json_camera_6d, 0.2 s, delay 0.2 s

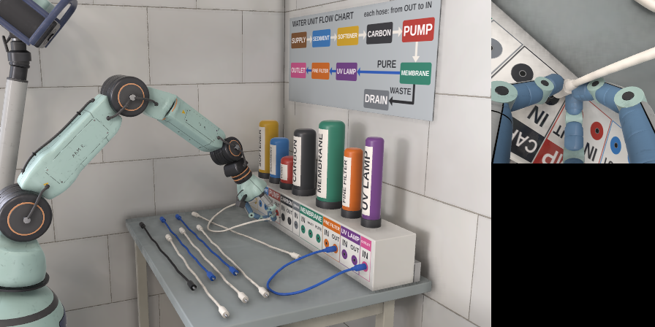R 74 165 1547, 52 80 29, -52 3 86, 5, tips 0 -19 145, 5 5 142, -5 4 146. Base. Camera 523, 0 -98 -20
{"arm": {"position": [0.074, 0.165, 1.547], "rotation": [-0.680, 0.596, -0.428, -0.517, 0.026, 0.856], "gripper": 0.005, "thumb": [0.000, -0.019, 0.145], "index": [0.005, 0.005, 0.142], "middle": [-0.005, 0.004, 0.146]}, "base": [0.000, 0.000, 0.000]}

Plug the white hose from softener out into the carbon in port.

{"arm": {"position": [0.086, 0.163, 1.552], "rotation": [-0.677, 0.601, -0.424, -0.512, 0.028, 0.859], "gripper": 0.018, "thumb": [0.000, 0.005, 0.132], "index": [-0.017, -0.009, 0.123], "middle": [0.022, -0.015, 0.119]}, "base": [0.000, 0.000, 0.000]}
